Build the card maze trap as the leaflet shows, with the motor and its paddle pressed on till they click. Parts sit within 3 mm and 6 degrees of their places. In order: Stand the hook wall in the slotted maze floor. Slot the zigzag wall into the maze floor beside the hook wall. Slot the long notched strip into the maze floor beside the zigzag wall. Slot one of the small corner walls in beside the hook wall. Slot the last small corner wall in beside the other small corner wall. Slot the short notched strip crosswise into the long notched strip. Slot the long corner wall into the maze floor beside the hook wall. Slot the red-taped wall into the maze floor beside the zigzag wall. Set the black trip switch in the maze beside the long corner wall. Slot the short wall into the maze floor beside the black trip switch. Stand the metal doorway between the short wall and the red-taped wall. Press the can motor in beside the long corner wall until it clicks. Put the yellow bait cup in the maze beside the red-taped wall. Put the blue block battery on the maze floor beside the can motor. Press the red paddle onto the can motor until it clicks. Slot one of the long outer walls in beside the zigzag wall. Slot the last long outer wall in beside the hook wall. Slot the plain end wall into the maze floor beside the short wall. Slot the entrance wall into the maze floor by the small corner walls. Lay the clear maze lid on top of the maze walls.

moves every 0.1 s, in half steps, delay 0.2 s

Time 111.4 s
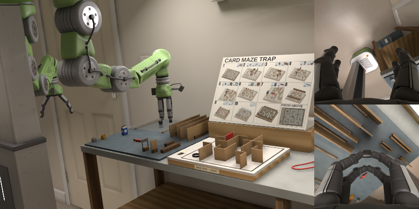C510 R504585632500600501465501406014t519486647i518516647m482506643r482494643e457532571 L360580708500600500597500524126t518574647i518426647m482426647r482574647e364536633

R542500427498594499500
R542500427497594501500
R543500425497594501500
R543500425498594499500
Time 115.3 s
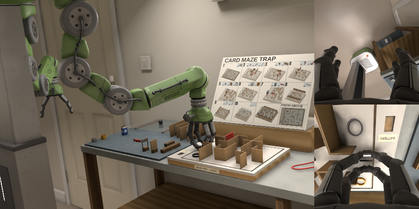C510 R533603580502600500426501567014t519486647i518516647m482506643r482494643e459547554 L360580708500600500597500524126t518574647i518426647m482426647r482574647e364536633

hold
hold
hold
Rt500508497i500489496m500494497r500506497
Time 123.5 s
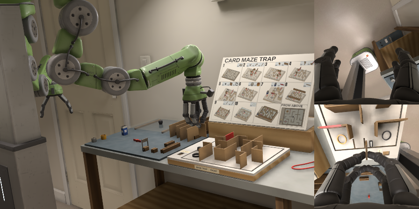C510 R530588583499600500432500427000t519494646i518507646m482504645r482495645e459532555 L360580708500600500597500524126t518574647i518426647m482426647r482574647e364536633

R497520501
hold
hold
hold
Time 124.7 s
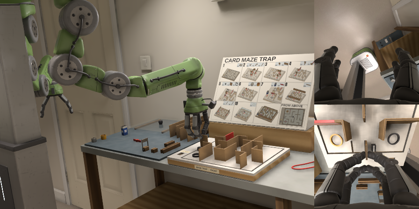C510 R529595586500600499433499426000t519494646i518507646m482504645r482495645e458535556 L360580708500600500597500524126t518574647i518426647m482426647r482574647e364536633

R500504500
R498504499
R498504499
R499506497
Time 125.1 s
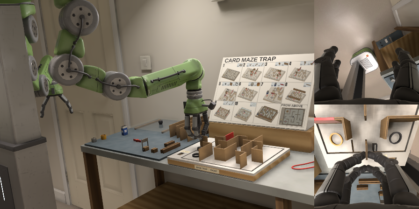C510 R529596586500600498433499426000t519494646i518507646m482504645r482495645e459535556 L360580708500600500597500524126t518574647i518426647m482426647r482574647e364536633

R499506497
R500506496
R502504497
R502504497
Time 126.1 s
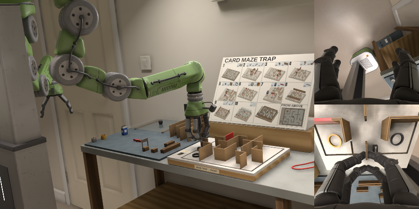C510 R530597586500600498433499426000t519494646i518507646m482504645r482495645e459536556 L360580708500600500597500524126t518574647i518426647m482426647r482574647e364536633

hold
hold
R499500497
hold
hold
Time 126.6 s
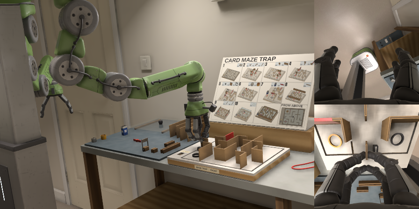C510 R530597586500600498433499426000t519494646i518507646m482504645r482495645e459536556 L360580708500600500597500524126t518574647i518426647m482426647r482574647e364536633

Rm500463470r500537471
Rm500464470r500536471
Rt500529481
Rt500516492i500476487m500481488r500519489
Rt500499500i500499500m500503500r500497500
Ri500501500m500505500r500495500
Rt500499500i500501500m500505501r500494501
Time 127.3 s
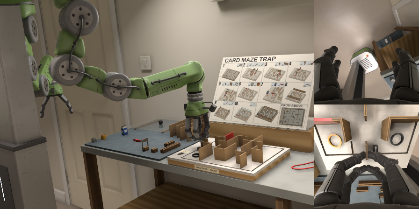C510 R530597586500600498433499426000t518492646i518508647m482506645r482493645e459536556 L360580708500600500597500524126t518574647i518426647m482426647r482574647e364536633

Rt500499499i500501499m500505500r500495500
Rt500498499i500502499
Rt500494500i500506500m500507501r500495501
Rt500494500i500506500
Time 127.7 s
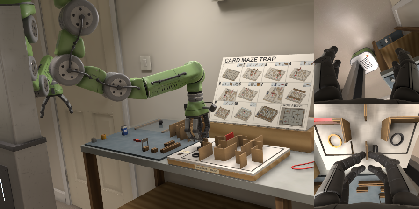C510 R530598586500600498433499426003t518491646i518510646m482511645r482488645e459536556 L360580708500600500597500524126t518574647i518426647m482426647r482574647e364536633

Ri500504500
R498498499t500499501
hold
hold
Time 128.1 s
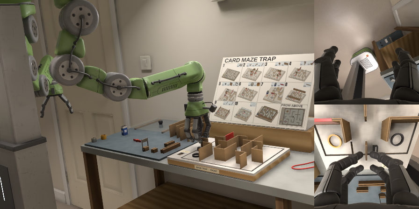C510 R530598586500600498433499426014t518485646i518515646m482516646r482485646e459536556 L360580708500600500597500524126t518574647i518426647m482426647r482574647e364536633

Rr500500501
Rm500499500
hold
R498486499t500498499i500502500m500501500r500499500
R498464499
R487452518500514500500t500498500
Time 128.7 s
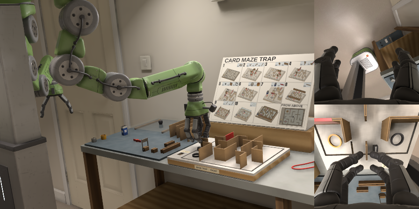C510 R530596586500600498433499426015t518485647i518516646m482516646r482484647e459536556 L360580708500600500597500524126t518574647i518426647m482426647r482574647e364536633

R466454552500538500500
R446468582500562500500
R435484594500580500500
R424496588500592500500
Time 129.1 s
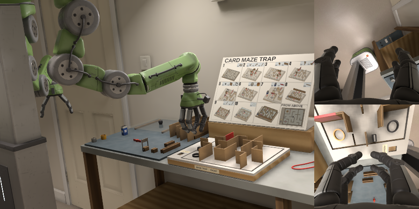C510 R522588598500600498413499451018t518483647i518517646m482517646r482483647e457534558 L360580708500600500597500524126t518574647i518426647m482426647r482574647e364536633

R414500573502596501500
R403500553502596501500
R392500532502596501500
R386504518503590499500
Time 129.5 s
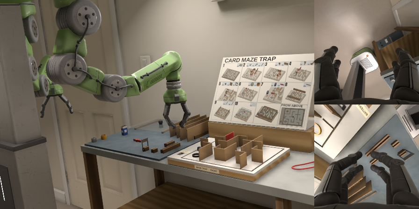C510 R506587612500600499400500509018t518483647i518517646m482517646r482483647e451539560 L360580708500600500597500523126t518574647i518426647m482426647r482574647e364536633

R387514509502580501500
R408526503501560503500
R444536500501538503500
R476534498499518502500
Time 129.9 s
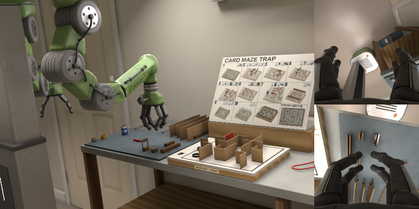C510 R482591615500600500423501564018t518483647i518517646m482517646r482483647e442545553 L360580708500600500597500524126t518574647i518426647m482426647r482574647e364536633

hold
R499504497502502501500
R499500497
hold
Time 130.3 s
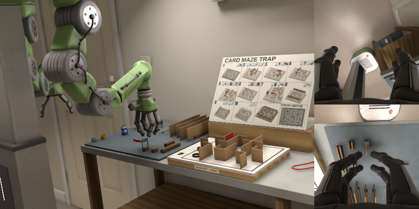C510 R481594615500600500427500568018t518483647i518517646m482517646r482483647e440547551 L360580708500600500597500523126t518574647i518426647m482426647r482574647e364536633

hold
hold
R501514498500498500500t500506500i500496500m500496500r500505500
R499526497
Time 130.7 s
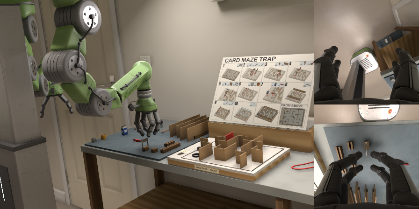C510 R481594615500600500427500568018t518483647i518517646m482517646r482483647e440547551 L360580708500600500597500524126t518574647i518426647m482426647r482574647e364536633

R499528497500498500500t500506500i500496500m500496500r500505500
R498520499t500506500i500495500m500495500r500506500
R499510497t500506500i500495500m500495500r500505500
Rt500506500i500495500m500495500r500506500
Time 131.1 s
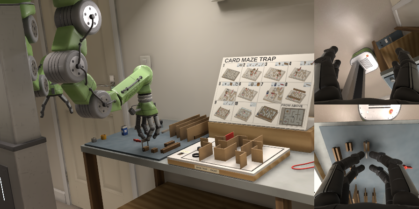C510 R481600615500600499426500567004t518491647i518512647m482512647r482490647e440549551 L360580708500600500597500524126t518574647i518426647m482426647r482574647e364536633

R499500497t500501500i500498500m500495500r500505500
Ri500500499m500495500
Rt500507497i500491496m500493497r500508496
Rt500520489i500474486m500477486r500524485
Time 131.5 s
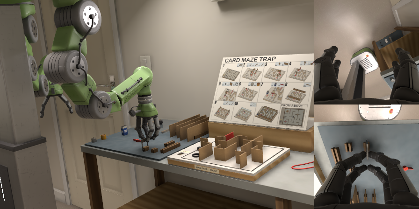C510 R481600615500600500426500567002t518493647i518511647m482508647r482494647e440549550 L360580708500600500597500524126t518574647i518426647m482426647r482574647e364536633

Rt500529481i500461474m500464473r500537472
Rt500531478i500458469m500461469r500540468
R499496497t500530479m500462470
R498484499t500529480m500462471r500539469
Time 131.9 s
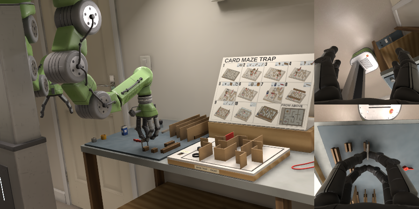C510 R481600615500600500426500567000t518496646i518509646m482505645r482496645e440549550 L360580708500600500597500524126t518574647i518426647m482426647r482574647e364536633

R498466499
R498440499
R506420497500496500500
R537418496500478500500
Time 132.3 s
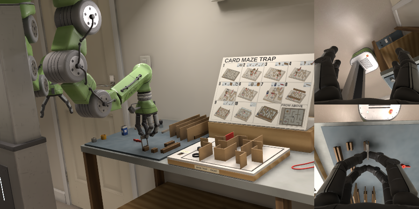C510 R481593615500600500426500567000t518496646i518509646m482505645r482496645e440547551 L360580708500600500597500524126t518574647i518426647m482426647r482574647e364536633

R571432492500456500500
R599458488499432502500
R614484482500414500500e547456534 Le500502500
R612496474500404500500
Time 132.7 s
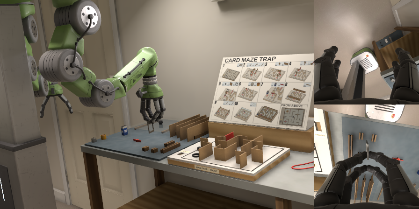C510 R496579613499600500406499535000t518496646i518509646m482505645r482496645e446538557 L360580708500600500597500524126t518574647i518426647m482426647r482574647e364536633

R603498465501402498500
R598500450502402497500
R596500437502402497500
R595510427501408498500
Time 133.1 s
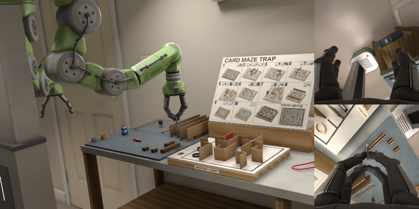C510 R516579607499600500403499475000t518496646i518509646m482505645r482496645e456531561 L360580708500600500597500523126t518574647i518426647m482426647r482574647e364537633

R588522426499420497500
R557546449499450497500
R525564477499478497500
R503560495
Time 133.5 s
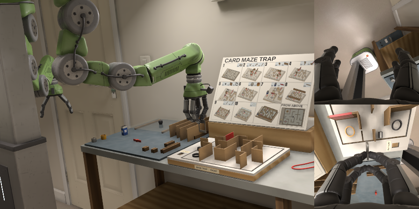C510 R533584593499600500431499428000t518496646i518509646m482505645r482496645e465529560 L360580708500600500597500524126t518574647i518426647m482426647r482574647e364537633

R498542499
R496522500
hold
R498500499501500498500
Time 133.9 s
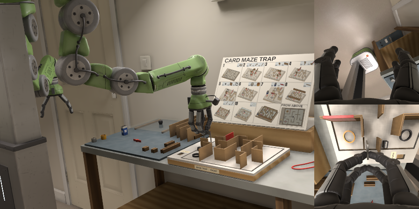C510 R534594593499600500433499426000t518496646i518509646m482505645r482496645e464533560 L360580708500600500597500524126t518574647i518426647m482426647r482574647e364537633

hold
hold
R501500498500502500500
R504500500500506500500
R508502502500510500500
